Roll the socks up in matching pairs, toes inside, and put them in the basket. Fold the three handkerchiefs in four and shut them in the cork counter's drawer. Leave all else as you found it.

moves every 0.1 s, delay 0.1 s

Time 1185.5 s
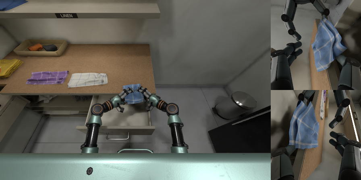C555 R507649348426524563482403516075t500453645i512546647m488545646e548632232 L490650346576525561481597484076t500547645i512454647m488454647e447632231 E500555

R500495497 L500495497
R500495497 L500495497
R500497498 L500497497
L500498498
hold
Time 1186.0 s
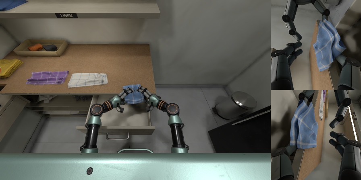C555 R507648347426524563482403516075t500453645i512546647m488545646e548632231 L490648345576524561481597484076t500547645i512454647m488454647e447632230 E500555

hold
hold
hold
hold
R499499499
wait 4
R501500499t500505500i500495500m500495500 L500500499t500495500i500505500m500505500
R501502499 L499502499
R501503499t500505500i500495500m500495500 L499503499t500495500i500505500m500505500
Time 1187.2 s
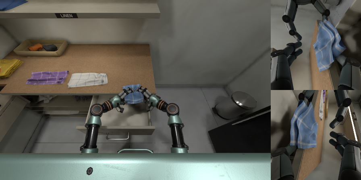C555 R507648347426524563482403516074t500454645i512545647m488545646e548632230 L490648345576524561481597484074t500546645i512455647m488455647e447632230 E500555

R500502499t500505500i500495500m500495500 L499502498t500495500i500505500m500505500
R501502499t500505500i500495500m500495500 L500502498t500495500i500505500m500505500
R501502498t500505500i500495500m500495500 L500502498t500495500i500505500m500505500
R501502498t500505500i500495500m500495500 L500502499t500495500i500505500m500505500
R501502499t500505500i500495500m500495500 L499502499t500495500i500505500m500505500
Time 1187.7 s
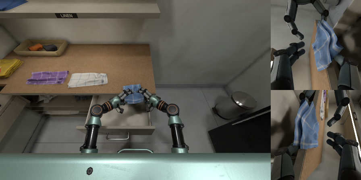C555 R507650346426524563482403516057t500463646i512537647m488536646e549632230 L490650345576524561481597484057t500538645i512463647m488463647e446632230 E500555

R501502499t500505500i500495500m500495500 L499502499t500495500i500505500m500505500
R500502499t500505500i500495500m500495500 L499502499t500495500i500505500m500505500
R500503498t500505500i500495500m500495500 L499502498t500495500i500505500m500505500
R501503498t500505500i500495500m500495500 L499502498t500495500i500505500m500505500
R501502498t500505500i500495500m500495500 L499503499t500495500i500505500m500505500
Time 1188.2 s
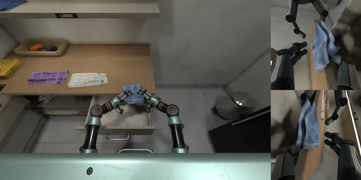C555 R507651346426524563482403516044t500469646i512530647m488530647e549632230 L489651344576524561481597484044t500531645i512469647m488470647e446632230 E500555

R501502499t500505500i500495500m500495500 L500502499t500495500i500505500m500505500
R500502499t500505500i500495500m500495500 L500502499t500495500i500505500m500505500
R501502499t500505500i500495500m500495500 L499502498t500495500i500505500m500505500
R501502498t500505500i500495500m500495500 L499503498t500495500i500505500m500505500
R501502498t500505500i500495500m500495500 L499502499t500495500i500505500m500505500
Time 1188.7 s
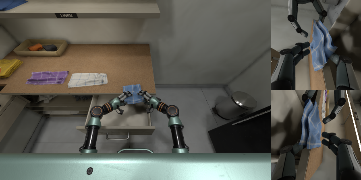C555 R508653346426524563482403516029t500477646i512523647m488523646e550632230 L489653344576524561481597484030t500524645i512477647m488477647e445632229 E500555

R500502499t500505500i500495500m500495500 L499502499t500495500i500505500m500505500
R500502499t500505500i500495500m500495500 L499502499t500495500i500505500m500505500
R501502499t500505500i500495500m500495500 L500502498t500495500i500505500m500505500
R501503498t500505500i500495500m500495500 L500502498t500495500i500506500m500505500
R501503498t500505500i500495500m500495500 L500502498t500495500i500506500m500505500
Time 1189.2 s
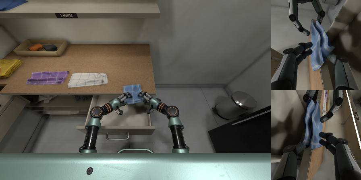C555 R508655346426524563482403516013t500485646i512515647m488515647e551632230 L488655344576524561481597484014t500515646i512484647m488485647e445632229 E500555

R501502498t500505500i500495500m500495500 L499502499t500495500i500506500m500505500
R501502499t500505500i500494500m500495500 L499503499t500495500i500506500m500505500
R500502499t500505500i500494500m500495500 L499502499t500495500i500506500m500505500
Rt500505500i500494500m500495500 Lt500495500i500506500m500505500
Rt500506499i500493499m500494499 Lt500494500i500506500m500506500
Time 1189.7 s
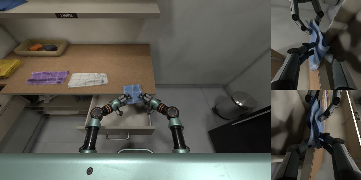C555 R508656345426524563482403516002t500490646i512509647m488510647e551632230 L488656344576524561481597484001t500509646i512492647m488491647e444632229 E500555

Rt500502499i500492499m500493499 Lt500496499i500508499m500507499
Rm500492499 Lt500498499m500508499
Ri500496498 Lt500490496i500509496m500507497
Rt500510496i500492496m500494497 L500500499t500480490i500516492m500514493
Rt500520491i500485493m500487493 Lt500471484i500522488m500520489
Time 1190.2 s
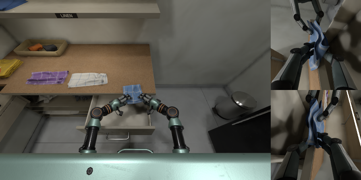C555 R508656345426524563482403516001t500488647i512506648m488506648e551632230 L488656343576524561481597484000t500510647i512494649m488494648e444632229 E500555

Rt500528485i500479489m500481489 Lt500470482i500525486m500522487
Rt500530483i500477488m500478488 Lm500522488
Rt500529483i500477487
Li500525486m500521488
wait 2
L500498499
R501495499e500495500 L500494499e500495500
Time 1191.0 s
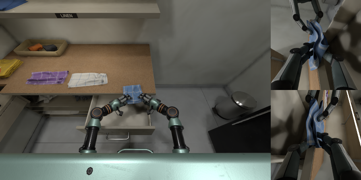C555 R508656345426524563482403516000t500491646i512506648m488506648e551632230 L488657343576524561481597484000t500509647i512493649m488495647e444632229 E500555

R501486499e500487500 L500486499e500487500
R500478499e500480500 L500478499e500480501
R500473499e499477500 L500473499e500477500
R500471499e499477499 L500471499e500477500
R500475499e500478500 L500475499e500478500
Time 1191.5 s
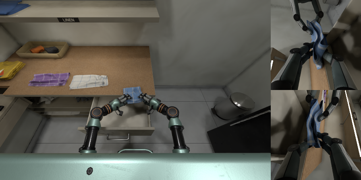C555 R508655345426524563482403516000t500491646i512506648m488506648e551632230 L488656343576524561481597484000t500509647i512493649m488495647e444632229 E500555

R500480499e500479500 L500480499e499479501
R500486499e501480501 L500486499e499480501
hold
hold
hold
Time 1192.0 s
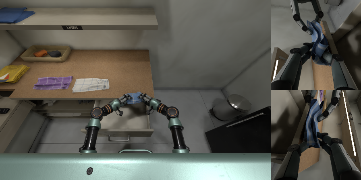C555 R508657345426524563482403516000t500491646i512506648m488506648e551632230 L488657343576525561481597484000t500509647i512493649m488495647e444632229 E500555

hold
hold
R500500497496499498500 L499500497496501501500
R500501494492499496500 L500501496492501502500
R501502494489499496500 L500502495490502502500
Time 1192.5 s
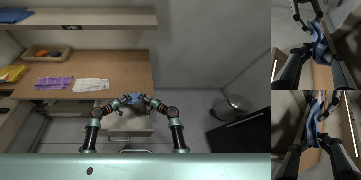C555 R508657344426529561479404521000t500491646i512506648m488506647e550632230 L488657343576529558480596479000t500509647i512493649m488495647e444632229 E500555

R501503493489499496500 L500502495489502502500
R501502494489498496500 L499502495489502503500
R500502493489498496500 L500502495490501502500
R500501494489498496500 L500502494490501502500
R500502493489499495500 L500502494489502502500
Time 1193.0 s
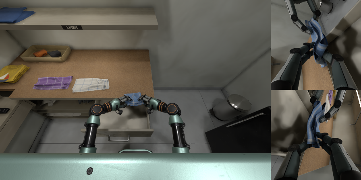C555 R508659341427544552473411538000t500491646i512506648m488506647e550632231 L488659340576541551476590464000t500509647i512493649m488495647e444632231 E500555

R501502494489499495500 L500502495489502502500
R501502493489498496500 L500502495489502502500
R500502494489498496500 L500502495489502503500
R500502494489498496500 L500502495489502503500
R500502494489498496500 L500502495490502502500
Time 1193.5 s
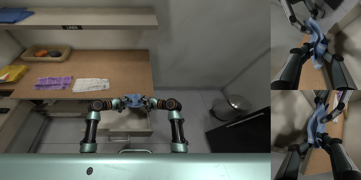C555 R508661338430559540466423553000t500491646i512506648m488505647e547632235 L488661338576553539471580448000t500509647i512493649m488495647e445633235 E500555

R501502494490498496500 L500502495490502502500
R501501495494499497500
L499500498
L499499498499500500500
hold
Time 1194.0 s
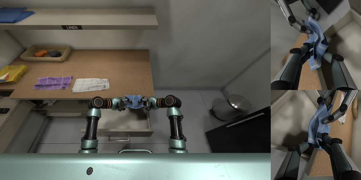C555 R509662336432566531461431561000t500491646i512506648m488505647e546632238 L488662336575558531468573439000t500509647i512493649m488495647e445633239 E500555

hold
B500501500
B500510500
B500524499
L497499499501500500500 B500537499
B500539499
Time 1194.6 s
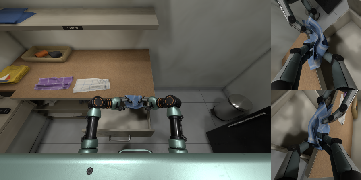C555 R507662336431566531462431561000t500491646i512506648m488505647e543632238 L487662336575559530468572439000t500509647i512493649m488495647e443633239 E500555

B500529500
B500513500
hold
hold
hold
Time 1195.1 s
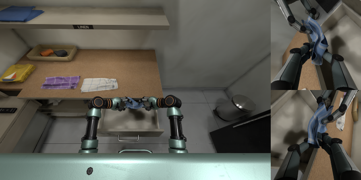C555 R510662336432566532461431561000t500491646i512506648m488505647e548632238 L490662336575558531468573439000t500509647i512493649m488495647e448633239 E500555

hold
hold
hold
hold
hold
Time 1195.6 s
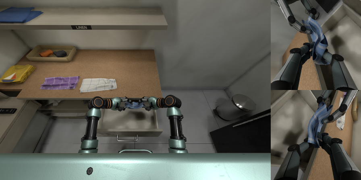C555 R509662336432566532461431561000t500491646i512506648m488505647e546632238 L489662336575558531468573439000t500509647i512493649m488495647e446633239 E500555

hold
R500499499 L500499499
hold
hold
hold
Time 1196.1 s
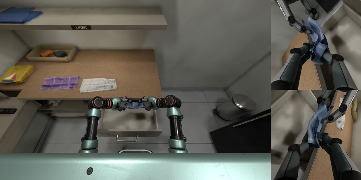C555 R509662336432566532461431561000t500491646i512506648m488505647e546632238 L489662336575559531468573439000t500509647i512493649m488495647e446633239 E500555

hold
hold
hold
hold
hold
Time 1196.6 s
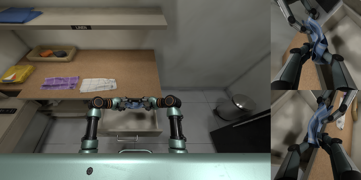C555 R509662336432566532461431561000t500491646i512506648m488505647e546632238 L489662336575559531468573439000t500509647i512493649m488495647e446633239 E500555

hold
hold
hold
R501506499499501500500 L500506499499500500500
R502513499498501499500 L501512499498499500500
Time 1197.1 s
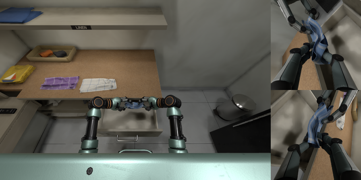C555 R509662336432566532461431561000t500491646i512506648m488505647e545632238 L489662336575559531468573439000t500509647i512493649m488495647e446633239 E500555

R503516499498501499500 L502516499498499500500
R503515500499501499500 L503516500498499500500
R503516499498501498500 L503516500498499500500
R503516499498501498500 L502515499498499500500
R503515500498502499500i500477488 L502515499498499499500
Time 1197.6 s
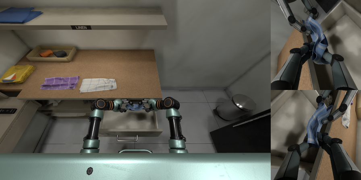C555 R510670336434568531461434564000t500491646i512506648m488505647e547632238 L490670336575560530469571436000t500509647i512493649m488495647e446633239 E500555

R503515500498502499500 L502515499498499499500
R503515499498501499500 L502515500498498500500
R503516499498501498500 L502515499498499500500
R503515500 L503516500498499500500
R502514501499501498500m500480489 L502515501498500501500
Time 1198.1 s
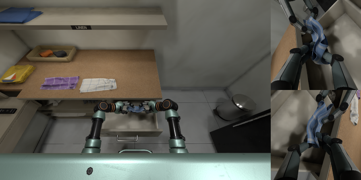C555 R511679336436571530462437568000t500491646i512506648m488505647e548632239 L491679336575560529471568433000t500509647i512493649m488495647e447632240 E500555

R503515501498500498500 L502515502498500501500
R503515502498500498500 L502515502
R504515502 L503516501498499500500
R503515502499501499500 L503514501
R503515501498501498500 L502514502498500500500
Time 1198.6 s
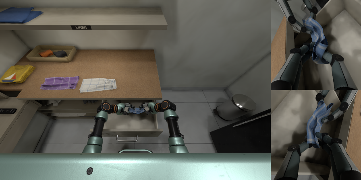C555 R512687337438573528461440570000t500491646i512506648m488505647e549632242 L493688337574561527471566431000t500509647i512493649m488495647e447632244 E500555

R503515501 L502515502
R503515502499500498500 L502516502499500500500
R503515501498500498500 L502515501498500501500
R502512498498500498500 L501512498
R501510495498500499500 L500509495498501501500
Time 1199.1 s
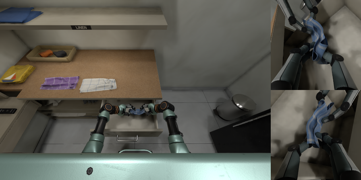C555 R514696338440576526459443572000t500491646i512506648m488505647e550632246 L494696338574562525471564429000t500509647i512493649m488495647e447632249 E500555

R500508494498499499500 L499508493498501501500
R500508494498499499500 L499508494498501501500
R500508494497499499500 L499508494498501501500
R500508493497499498500 L499508494498502500500
R500508493 L499509493498502500500
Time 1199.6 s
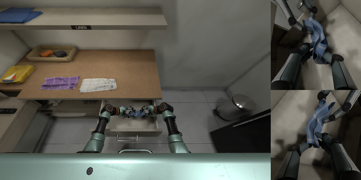C555 R514702336441578522458448574000t500491646i512506648m488505647e550632247 L494702336574564522469560427000t500509647i512493649m488495647e447632251 E500555

R500508493498499499500 L500508493498501501500
R501508493497499499500 L500507493498501501500
R501508494 L500508493498501501500
R501509494498500499500 L499508494498501501500
R500508494498499498500 L499508494498502501500
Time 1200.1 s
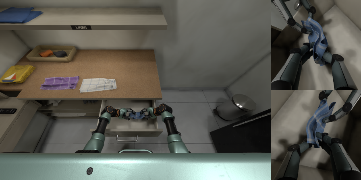C555 R514706333442580518456451575000t500491646i512506648m488505647e550632247 L494706332574565518467558425000t500509647i512493649m488495647e447632251 E500555

R500507494498499498500 L499507494498502501500
R500506494498499499500 L499506494
R501506493498499499500 L499505493499501500500
R501505494 L500505493498501500500
R501505494499499499500 L500505494498502501500
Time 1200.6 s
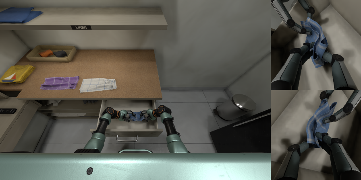C555 R514710330444581514454455576000t500491646i512506648m488505647e550632248 L494710329573566514465555425000t500509647i512493649m488495647e447631252 E500555

R501505494499499499500 L499505494
R501505493498499499500 L499505494
R500506493498499499500 L499505494499501500500
R500505494 L499505493499502500500
R501505494499499499500 L499505494499502501500
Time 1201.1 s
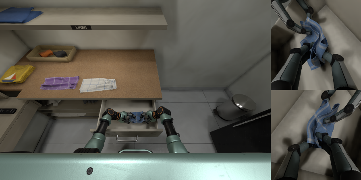C555 R514713326444582511452457577000t500491646i512506648m488505647e550632248 L494713327573567511463553424000t500509647i512493649m488495647e447631253 E500555

R501505493 L499505494499501501500
R501506493498499499500 L500505494499501501500
R501506493498499499500 L499506493499502500500
R501505494499498499500 L499505494499502500500
hold
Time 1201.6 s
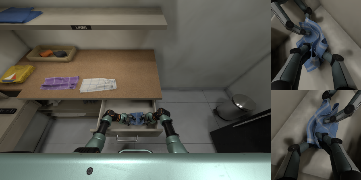C555 R514717323445583508450460577000t500491646i512506648m488505647e549632248 L494717323573568507460551424000t500509647i512493649m488495647e446631254 E500555

L499500499
R501500499
hold
Rt500527484i500477488 Lt500471483i500524487
R501499499t500517489i500487492m500489493 L499499499t500481489i500515491m500511493
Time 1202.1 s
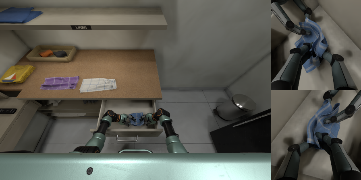C555 R514718323445583508449460576000t500491646i512506648m488505647e549632248 L494718323573568507460551424000t500509647i512493649m488495647e446631255 E500555

R501499499499500499500t500498497i500505497m500506498 L499500498t500501496i500496496m500494498
R501499498t500484499i500517499m500518500 Lt500516499i500484498m500482500
R501499498t500481500i500519500m500520501 L498499498499500500500t500519500i500482499m500481500
Rm500516501 Lt500517501i500484500
Rt500494500i500507500m500507500 Lt500507500i500493500m500493500
R500499499t500499500i500502500 L500499498500501500500t500501500m500498500
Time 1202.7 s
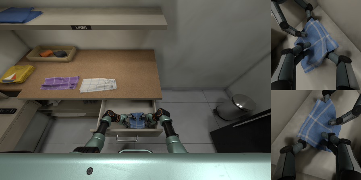C555 R514718322446584507449461577032t500475645i512524647m488523647e549632247 L494718322573568506460550424031t500525646i512477646m488477647e446631254 E500555

R500500498499500499500
R501500498i500499500
Rt500504499i500497499m500497499 L499499499i500501500
R501499499500499500500t500505499i500496499m500496499 L499500498
R501499498 L499500498499500500500
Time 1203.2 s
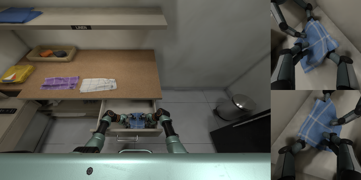C555 R515718322447585506449462577034t500474645i512525646m488525646e549632247 L493718322573568505459550424035t500526645i512474646m488475647e446631254 E500555

R502499498500500498500t500502500 L497499498
R504498498499502496500 L494498499499499501500
R505498499499502495500t500499501m500500501 L493499499498499501500
R506498499499502495500i500500501 L494498499498499501500
R506499499499501495500 L494498499
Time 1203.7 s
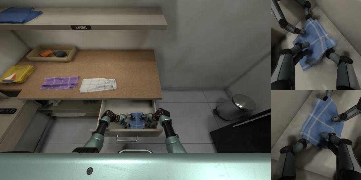C555 R516718321451587506448465578027t500478645i512522646m488522646e549632246 L491718321572569504459548422034t500526645i512475646m488475647e445631254 E500555

R506498499499501495500 L494499499499499501500
R505498499499502496500t500497500i500503500m500503500 L494499499498499501500
R505498499498502496500 L494498498498499501500
R505498499498502495500 L494498499498499500500
R506498499499501495500 L494499499498499500500
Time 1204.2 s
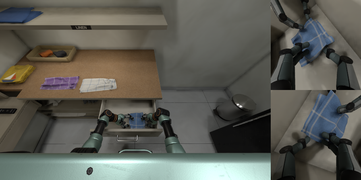C555 R520717321459591504447473581033t500475645i512524646m488524647e547632246 L488717321571570503460545420034t500526645i512475646m488475647e443632253 E500555

R506499498499501495500 L494499499499499501500
R506498499499502496500 L493498499499499501500
R504494500 L495494499499498501500
R502490500500502499500 L496489500499498501500
R502488500500502500500 L498487500499498501500
